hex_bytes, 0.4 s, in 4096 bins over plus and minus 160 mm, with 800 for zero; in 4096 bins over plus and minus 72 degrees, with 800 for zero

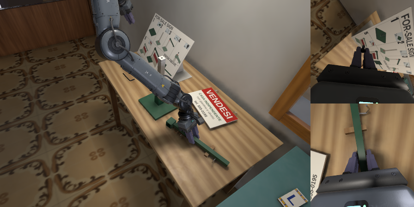R 203 763 484, 35 87 -34, -69 0 -72, 28. L -136 540 1207, 40 90 16, 89 -34 -30, 12. Base. Camera 790, 2 74 68, 100 -3 0

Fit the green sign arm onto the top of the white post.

81D7FD7CA800800800FFF800800800800800800FFF800800800
